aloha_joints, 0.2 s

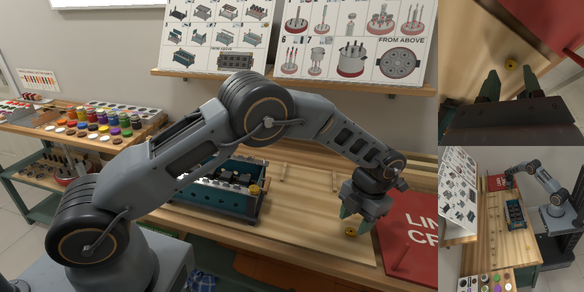R joints 53 53 71 0 56 -10, 400 -458 69, 0 0 -100, -69 -72 0, 44. Torso joints 534. Base. Camera -120 -298 560, 79 32 -52, 36 -93 -3
[0.932, 0.929, 1.240, 0.001, 0.976, -0.171, 0.47, 0.534, 0.000, 0.000, 0.000]

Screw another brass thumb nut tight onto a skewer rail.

[0.931, 0.931, 1.239, 0.000, 0.973, -0.167, 0.47, 0.534, 0.000, 0.000, 0.000]
